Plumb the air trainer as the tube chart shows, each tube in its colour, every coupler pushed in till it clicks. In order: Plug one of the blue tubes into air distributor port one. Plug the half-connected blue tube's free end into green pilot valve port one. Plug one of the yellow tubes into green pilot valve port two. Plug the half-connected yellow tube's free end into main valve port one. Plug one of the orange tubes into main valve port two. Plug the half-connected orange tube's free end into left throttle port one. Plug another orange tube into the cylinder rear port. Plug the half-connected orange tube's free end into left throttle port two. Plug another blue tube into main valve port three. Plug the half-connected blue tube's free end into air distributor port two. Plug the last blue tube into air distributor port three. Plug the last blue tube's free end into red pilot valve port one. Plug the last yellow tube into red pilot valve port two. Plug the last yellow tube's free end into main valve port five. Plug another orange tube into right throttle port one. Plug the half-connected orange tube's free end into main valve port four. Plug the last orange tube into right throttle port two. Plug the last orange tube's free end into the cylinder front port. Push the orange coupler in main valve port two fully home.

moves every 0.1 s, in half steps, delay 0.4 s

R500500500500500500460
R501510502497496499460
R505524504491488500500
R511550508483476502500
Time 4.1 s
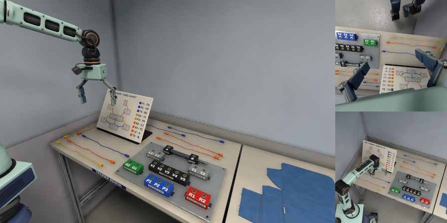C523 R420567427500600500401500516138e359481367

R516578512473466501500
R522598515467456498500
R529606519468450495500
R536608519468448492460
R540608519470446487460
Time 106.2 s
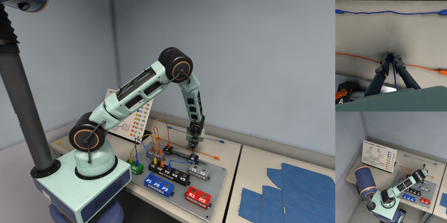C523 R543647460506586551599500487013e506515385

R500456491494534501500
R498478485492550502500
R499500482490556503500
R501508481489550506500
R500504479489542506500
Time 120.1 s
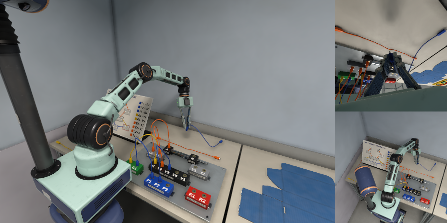C523 R534620471507589455599500515014e468532445

R460498374487550505500
R456498376487550505500
R455500377489550506500
R454502379489550506500
R455506377490550508500
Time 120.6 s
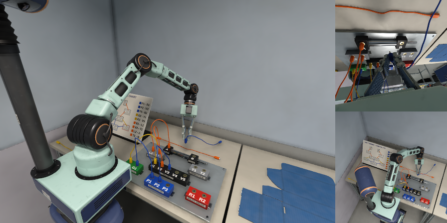C523 R527620436484582445596500472014e468522439

R455510377490550508500
R456514383490548508500e547494465
R460526394493542508500e553506468
R467534411495536507500
R479532445496522505500
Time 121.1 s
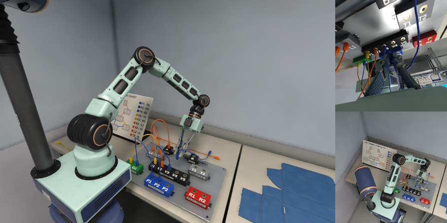C523 R514621402454576453572500431014e475516431

R491526475498508501500
R496514493
hold
R500500500
hold
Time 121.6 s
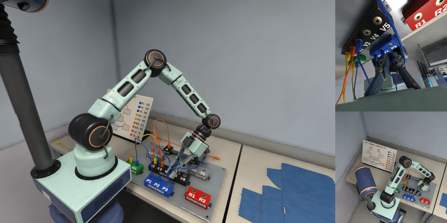C523 R506629383439571465550501414014e486520425

hold
R502506499495502498500
R501512497489502497500
R501516497492500498500
R500516500
R500514500
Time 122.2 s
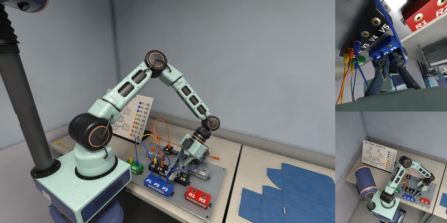C523 R506629382439571464551500414014e486521426

R500512500
R501512502
R501512502
R500514500
R500516500501500497500
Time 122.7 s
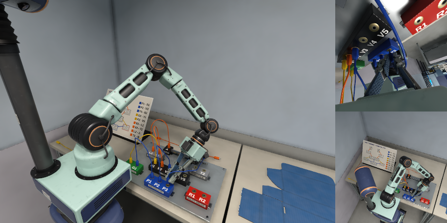C523 R506633382440570461550495414014e487524428

R500520500
R500524500
hold
hold
R502508499
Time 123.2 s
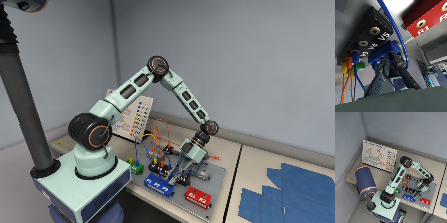C523 R506636382440570461550495414014e488526429

R502502499
R502500499
hold
hold
R502500499500500500514
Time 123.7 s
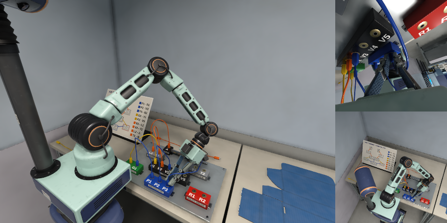C523 R506637382440570461550495414014e488527429

hold
hold
hold
R505492504
R516476512
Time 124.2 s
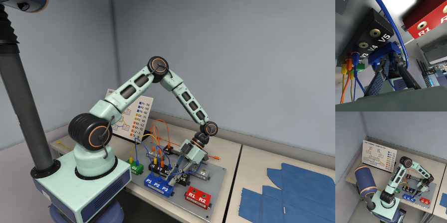C523 R506637382440570461550495414025e488526429

R532452521
R548428533
R557424542503496494500
R558442548511490483500
R550476553522484470518
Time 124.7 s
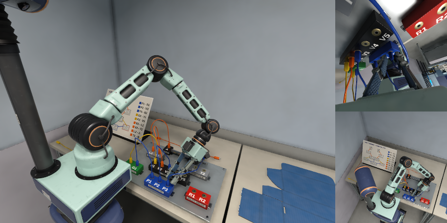C523 R510631384440570461550495414028e487524428

R544510555531478458500
R546528559537474452500
R557532567541472454500
R570526573545470457500
R578520580547468458500
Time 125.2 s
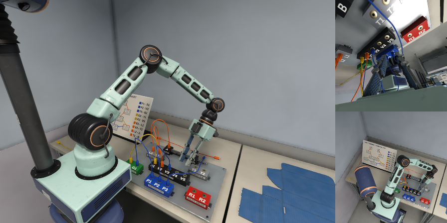C523 R525621397462587468559496419039e478512425

R575512582549470461500
R564506579548474467500
R552504569542478472500
R542504559538480477500
R533514551533484482500
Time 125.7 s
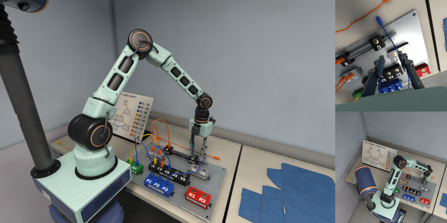C523 R543627418504600503578499438046e473500413

R526528538526488485500
R517538527520490491500e556522453
R510540515511494496500e549524464
R506528506e532516480
R499514503e514508492
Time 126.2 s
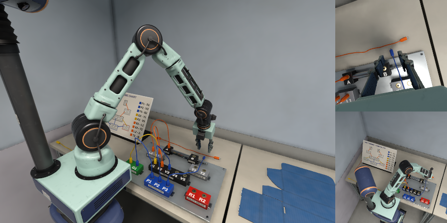C523 R554631433520591536587500451046e485499398

R498504501502500499500e504502495
Re501500497
hold
hold
R499506498500498500482
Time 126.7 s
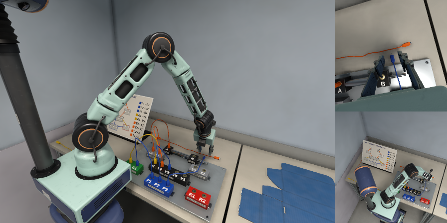C523 R555637435521589541589500454046e492503393

R499512498
R499520498500496500500
R497528499500496500500
R499532498
R500530500
R500522500
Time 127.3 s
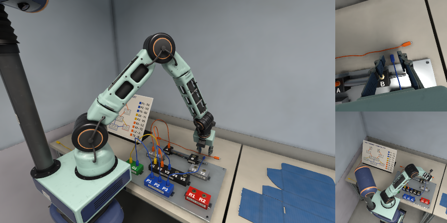C523 R555639435521589541589500455033e493504392

R500514500500500500479
R500506500
R500502500
hold
hold
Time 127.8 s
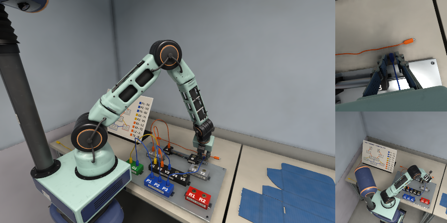C523 R555646435520589542590500456028e498509391

hold
R500498500
R500482500
R499462498
R496448489496500502500
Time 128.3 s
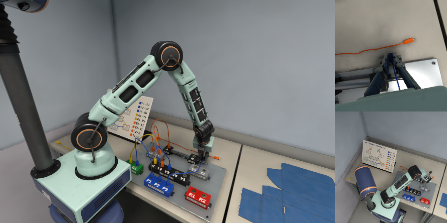C523 R555647435520589542590500456013e499509391

R494444476489500506500
R490452457482500508500
R485464440475502512500
R481466428468502517500
R480460422461502521500
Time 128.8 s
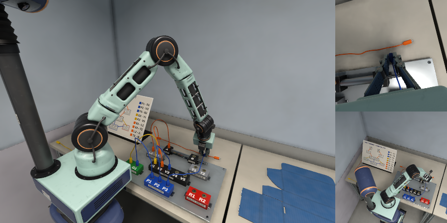C523 R554638433519590540590500456013e490502394

R478446414452504524500
R473436410444504526500
R468438406440504531500
R466454405438504532500
R459486401436504533500
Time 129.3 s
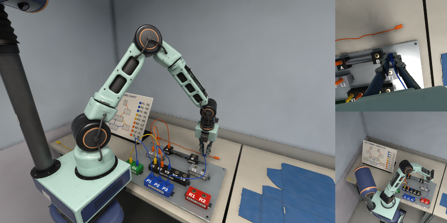C523 R549626415506599514589501455013e479498404

R453518403437502535500
R456548412444502531500
R464566431456502524500
R480562459475500514500
R490548482491500505500
